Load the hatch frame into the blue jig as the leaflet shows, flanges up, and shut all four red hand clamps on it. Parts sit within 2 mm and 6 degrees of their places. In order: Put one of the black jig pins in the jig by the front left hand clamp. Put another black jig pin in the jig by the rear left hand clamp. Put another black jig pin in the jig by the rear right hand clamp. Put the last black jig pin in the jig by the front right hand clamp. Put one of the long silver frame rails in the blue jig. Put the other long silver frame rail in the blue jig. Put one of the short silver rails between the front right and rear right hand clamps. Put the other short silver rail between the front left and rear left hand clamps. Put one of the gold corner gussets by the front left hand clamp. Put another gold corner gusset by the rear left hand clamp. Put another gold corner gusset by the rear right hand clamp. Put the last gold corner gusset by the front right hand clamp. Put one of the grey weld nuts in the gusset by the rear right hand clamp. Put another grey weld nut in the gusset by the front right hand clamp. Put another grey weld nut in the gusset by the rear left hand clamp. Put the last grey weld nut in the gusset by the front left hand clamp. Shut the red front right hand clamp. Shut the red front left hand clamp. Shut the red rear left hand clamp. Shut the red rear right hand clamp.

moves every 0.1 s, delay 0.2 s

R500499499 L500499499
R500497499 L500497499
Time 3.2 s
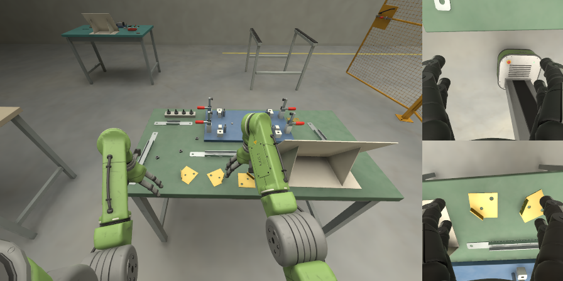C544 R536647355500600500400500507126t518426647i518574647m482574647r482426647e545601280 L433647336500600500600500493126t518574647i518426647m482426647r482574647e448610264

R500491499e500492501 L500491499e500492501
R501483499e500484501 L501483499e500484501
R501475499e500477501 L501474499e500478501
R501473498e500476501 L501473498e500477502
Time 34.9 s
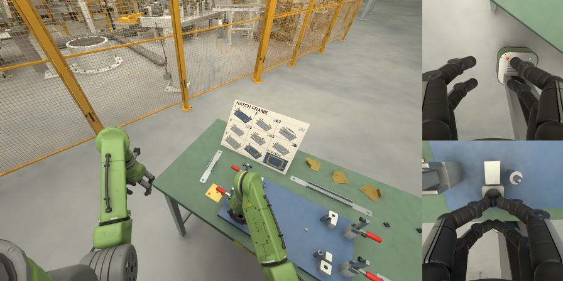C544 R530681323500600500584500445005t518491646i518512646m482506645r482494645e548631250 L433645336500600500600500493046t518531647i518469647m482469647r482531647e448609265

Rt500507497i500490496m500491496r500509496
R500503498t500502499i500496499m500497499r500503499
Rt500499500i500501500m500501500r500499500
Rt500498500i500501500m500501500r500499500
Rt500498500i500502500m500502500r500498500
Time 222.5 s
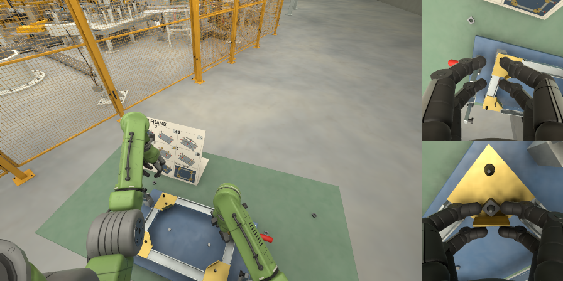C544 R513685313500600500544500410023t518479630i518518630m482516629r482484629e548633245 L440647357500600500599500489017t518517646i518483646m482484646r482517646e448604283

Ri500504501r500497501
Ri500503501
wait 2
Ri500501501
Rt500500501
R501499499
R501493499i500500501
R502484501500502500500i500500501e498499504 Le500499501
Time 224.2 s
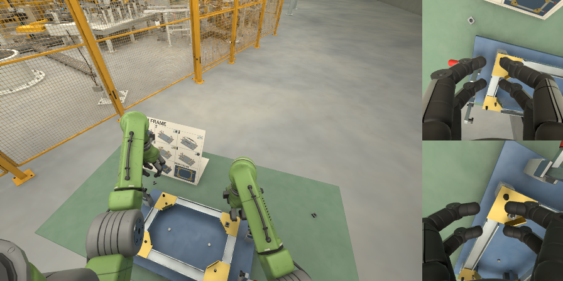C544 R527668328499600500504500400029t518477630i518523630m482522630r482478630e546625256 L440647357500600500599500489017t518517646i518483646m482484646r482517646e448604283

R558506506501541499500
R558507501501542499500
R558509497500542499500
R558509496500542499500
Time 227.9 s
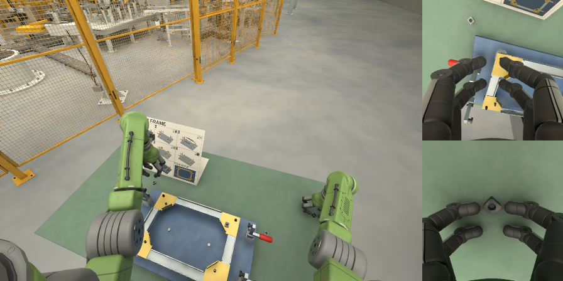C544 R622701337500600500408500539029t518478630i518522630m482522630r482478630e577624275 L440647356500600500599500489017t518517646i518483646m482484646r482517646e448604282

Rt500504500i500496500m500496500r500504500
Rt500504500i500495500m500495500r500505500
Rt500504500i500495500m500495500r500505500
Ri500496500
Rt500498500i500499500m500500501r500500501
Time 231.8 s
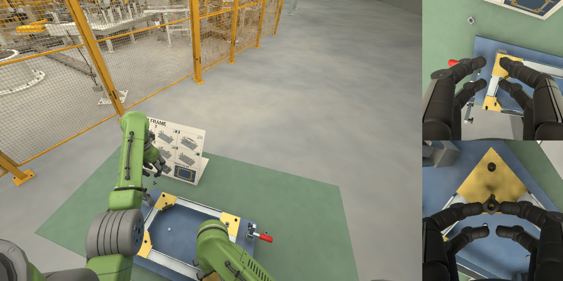C544 R502678282501600500410501456019t518482630i518516631m482511629r482487629e559619231 L440647357500600500599500489017t518517646i518483646m482484646r482517646e448603283

hold
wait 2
R501500498
hold
hold
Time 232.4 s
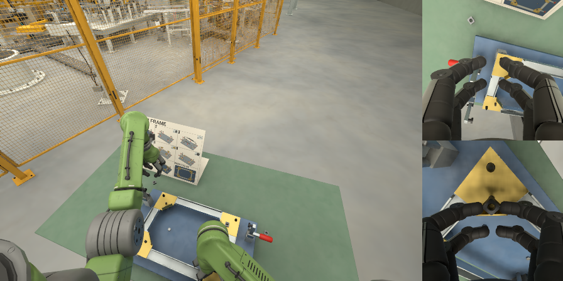C544 R502678282500600500410500456019t518482630i518516631m482511629r482487629e560620231 L440647357500600500599500489017t518517646i518483646m482484646r482517646e448603283

hold
R500501500
R499502501
R499504500e498508501 Le500499500
R500505499
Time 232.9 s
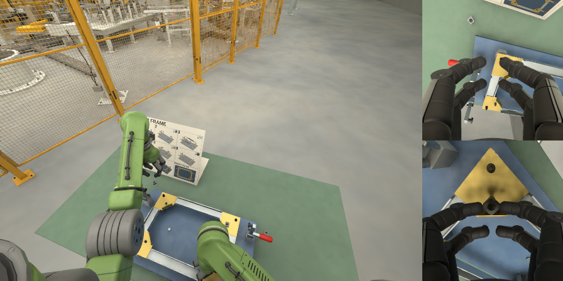C544 R502679282500600500410500456019t518482630i518516631m482511629r482487629e560620231 L440647357500600500599500489017t518517646i518483646m482484646r482517646e448603283

R501505499
R500504499
R500505499
R500505499
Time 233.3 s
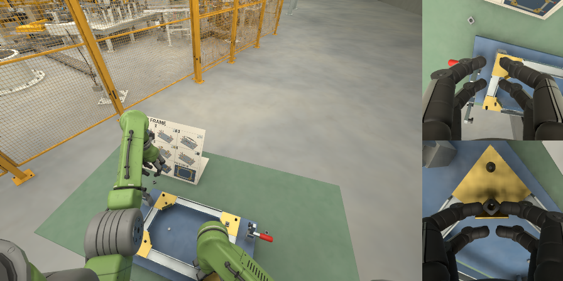C544 R502680282500600500410500456019t518482630i518516631m482511629r482487629e559621231 L440646357500600500599500489017t518517646i518483646m482484646r482517646e448602283

R501505499
R501505499
R500504499
R500502499
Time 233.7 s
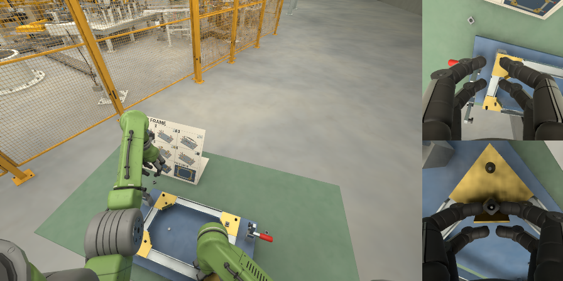C544 R502682282500600500410500456019t518482630i518516631m482511629r482487629e559622231 L440646357500600500599500489017t518517646i518483646m482484646r482517646e448602283

hold
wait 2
R500500499
hold
hold
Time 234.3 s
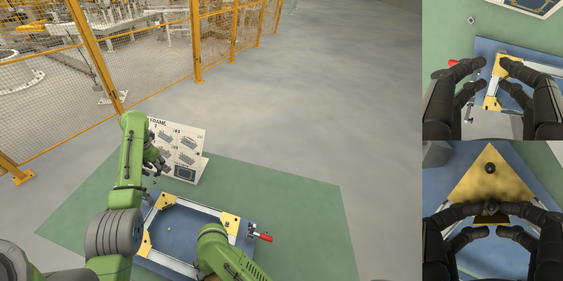C544 R502683282500600500410500456019t518482630i518516631m482511629r482487629e559622231 L440646357500600500599500489017t518517646i518483646m482484646r482517646e448602283

R500500500
hold
hold
R501500499
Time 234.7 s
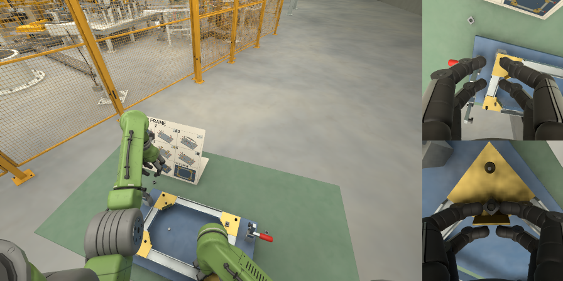C544 R501683282500600500410500456018t518482630i518516630m482511629r482487629e559622231 L440646357500600500599500489017t518517646i518483646m482484646r482517646e448602283

Rt500502500
Rt500501500i500499500
Rt500499500i500501500m500501500r500499500
Rt500498500m500502500r500498500
Rt500498500i500502500m500503500r500497500
Rt500497500i500503500m500503500r500497500
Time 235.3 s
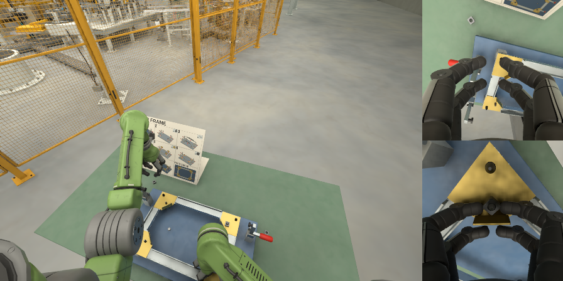C544 R502683282500600500410500456020t518481630i518517631m482512629r482487629e559622231 L440646357500600500599500489017t518517646i518483646m482484646r482517646e448602283

Rt500494500i500506500m500507500r500493500
R500500499i500506500m500508501r500493501
Rt500496501i500506500
hold
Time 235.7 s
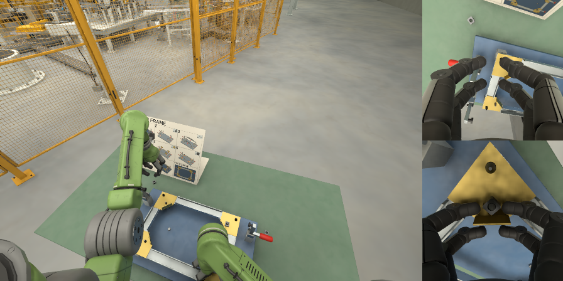C544 R502683282500600500410500456028t518477630i518521630m482517629r482482629e559622231 L440646357500600500599500489017t518517646i518483646m482484646r482517646e448602283

hold
Ri500499500
hold
Rt500500501m500501500
Ri500498500
R500499499t500501500
R501493499t500501500
R502483500
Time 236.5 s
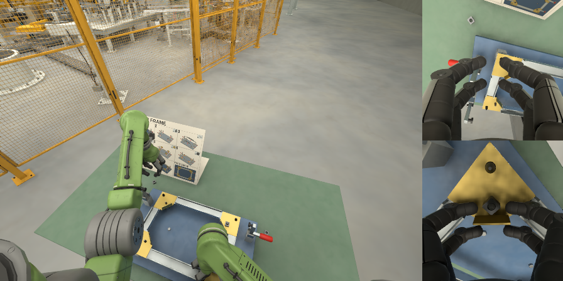C544 R502683282500600500410500456033t518475631i518523630m482522630r482478630e559622231 L440646357500600500599500489017t518517646i518483646m482484646r482517646e448602283

R508471503t500502500
R516463508500501500500
R527458518500503500500
R535456527500504500500
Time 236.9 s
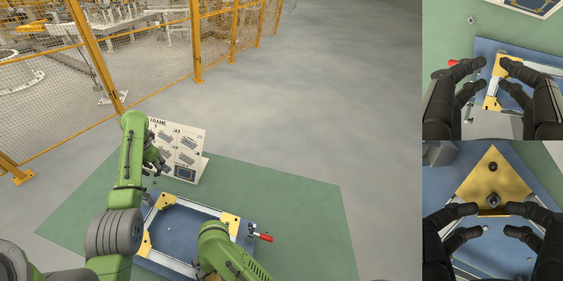C544 R502679283500600500410500456031t518476631i518522630m482523630r482478630e560620231 L440646357500600500599500489017t518517646i518483646m482484646r482517646e448602283

R542462535500504499500
R546471540500504499500
R548480543500504499500
R550487545500505499500
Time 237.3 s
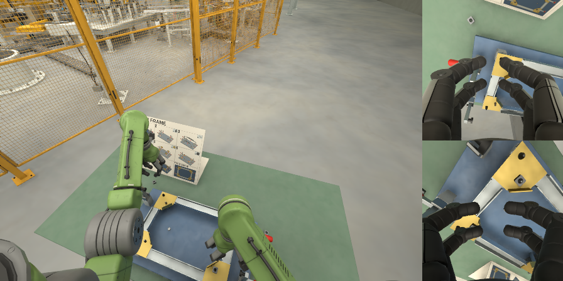C544 R516660293499600500408499460029t518477631i518522630m482523630r482478630e557614229 L440646357500600500599500489017t518517646i518483646m482484646r482517646e448602283

R552493545500505499500
R554498543501505499500
R556503538501505498500
R559508533501505498500
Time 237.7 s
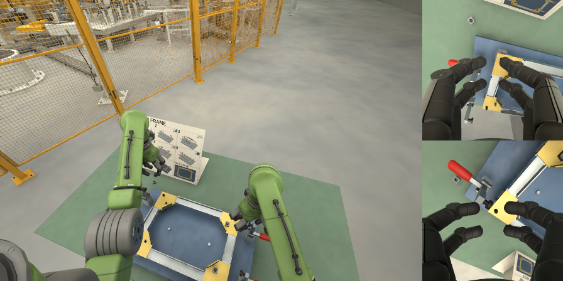C544 R536654311499600499406499466029t518477631i518522630m482523630r482478630e551613239 L440646357500600500599500489017t518517646i518483646m482484646r482517646e448602283

R562512524501505499500
R565514515501505499500
R566516502501505499500
R566515490501504499500
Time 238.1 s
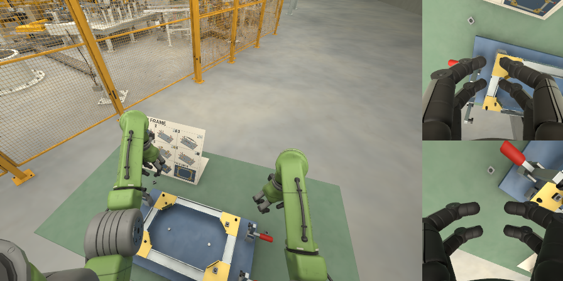C544 R559657325499600499404499472029t518477631i518522630m482523630r482478630e552615252 L440646357500600500599500489017t518517646i518483646m482484646r482517646e448602282

R563513478501504499500
R561510471501503498500
R558508464
R557506461
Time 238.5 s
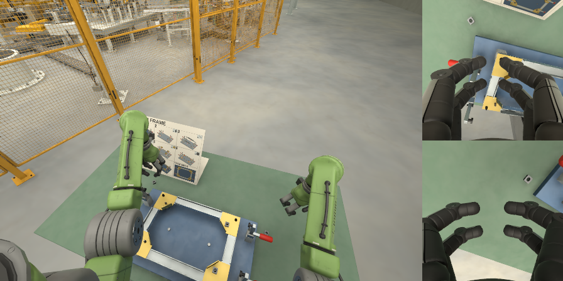C544 R585663322499600499402498478029t518477631i518522630m482523630r482478630e557620254 L440646356500600500599500489017t518517646i518483646m482484646r482517646e448602282

R555505458500501499500
R553504457
R549502459
R543502462
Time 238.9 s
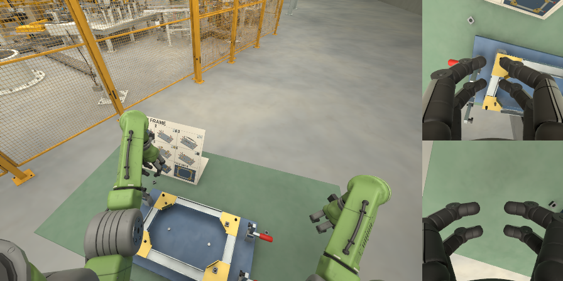C544 R609666308499600500402499480029t518477631i518522630m482523630r482478630e561623251 L440646357500600500599500489017t518517646i518483646m482484646r482517646e448602283

R535501468
R528501474
R520500482
R513500488
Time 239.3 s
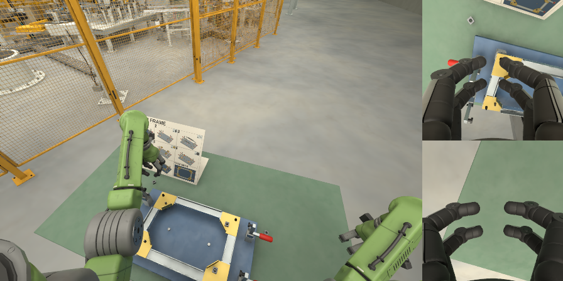C544 R626667293499600500402499480029t518477631i518522630m482523630r482478630e566624250 L440646357500600500599500489017t518517646i518483646m482484646r482517646e447602282

R505500493
hold
R500499499
hold
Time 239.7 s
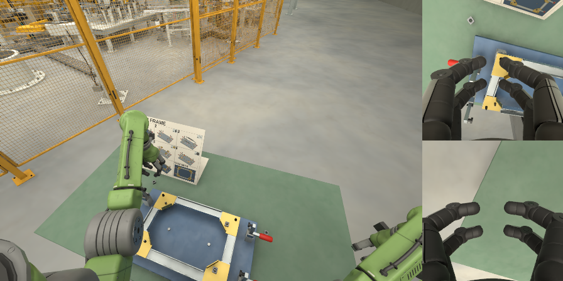C544 R632667287500600500402500480029t518477631i518522630m482523630r482478630e568624249 L440646357500600500599500489017t518517646i518483646m482484646r482517646e447602283

Lt500501501m500499501r500500501
Lt500509503i500492503m500491503r500508503
R499499499 Lt500524505i500473505m500473505r500526505
Lt500541503i500456503m500456503r500543503
Lt500544497i500453497m500454497r500546497
